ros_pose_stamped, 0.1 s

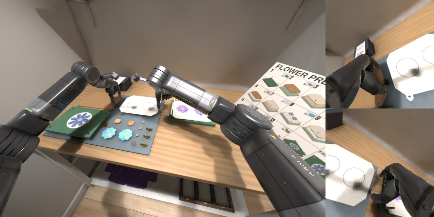R 656 12 71, 3 6 -100, 96 -29 1, 40, tips 15 9 124, 15 84 126, 6 44 74, -10 40 66, -21 39 59. L 701 268 69, 1 -7 -100, -100 5 -1, 40, tips 15 -9 125, 15 -84 125, 6 -43 75, -10 -40 66, -21 -39 60. Base. Head 0 30. Camera 182 2 433, 76 0 -65, 0 -100 0
right_pose: {position: {x: 0.6561, y: 0.0117, z: 0.0706}, orientation: {x: -0.802, y: -0.596, z: -0.031, w: 0.014}}
right_gripper: {position: 0.0397}
right_thumb: {thumb_x: 0.0149, thumb_y: 0.0092, thumb_z: 0.1245}
right_index: {index_x: 0.0150, index_y: 0.0841, index_z: 0.1255}
right_middle: {middle_x: 0.0062, middle_y: 0.0436, middle_z: 0.0740}
right_ring: {ring_x: -0.0102, ring_y: 0.0402, ring_z: 0.0660}
right_little: {little_x: -0.0213, little_y: 0.0394, little_z: 0.0591}
left_pose: {position: {x: 0.7009, y: 0.2677, z: 0.0695}, orientation: {x: 0.687, y: -0.726, z: 0.028, w: 0.021}}
left_gripper: {position: 0.0396}
left_thumb: {thumb_x: 0.0149, thumb_y: -0.0090, thumb_z: 0.1247}
left_index: {index_x: 0.0148, index_y: -0.0841, index_z: 0.1252}
left_middle: {middle_x: 0.0065, middle_y: -0.0431, middle_z: 0.0746}
left_ring: {ring_x: -0.0100, ring_y: -0.0404, ring_z: 0.0662}
left_little: {little_x: -0.0215, little_y: -0.0392, little_z: 0.0597}
base: {forward: 0.0000, left: 0.0000, turn_left: 0.000}
head: {pan: 0.001, tilt: 0.517}

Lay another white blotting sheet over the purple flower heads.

right_pose: {position: {x: 0.6563, y: 0.0097, z: 0.0702}, orientation: {x: -0.802, y: -0.596, z: -0.031, w: 0.014}}
right_gripper: {position: 0.0395}
right_thumb: {thumb_x: 0.0150, thumb_y: 0.0096, thumb_z: 0.1247}
right_index: {index_x: 0.0150, index_y: 0.0847, index_z: 0.1255}
right_middle: {middle_x: 0.0062, middle_y: 0.0436, middle_z: 0.0737}
right_ring: {ring_x: -0.0103, ring_y: 0.0403, ring_z: 0.0659}
right_little: {little_x: -0.0211, little_y: 0.0399, little_z: 0.0587}
left_pose: {position: {x: 0.7009, y: 0.2661, z: 0.0698}, orientation: {x: 0.687, y: -0.726, z: 0.028, w: 0.021}}
left_gripper: {position: 0.0398}
left_thumb: {thumb_x: 0.0150, thumb_y: -0.0089, thumb_z: 0.1247}
left_index: {index_x: 0.0148, index_y: -0.0851, index_z: 0.1252}
left_middle: {middle_x: 0.0065, middle_y: -0.0431, middle_z: 0.0747}
left_ring: {ring_x: -0.0101, ring_y: -0.0403, ring_z: 0.0667}
left_little: {little_x: -0.0211, little_y: -0.0392, little_z: 0.0602}
base: {forward: 0.0001, left: 0.0001, turn_left: 0.000}
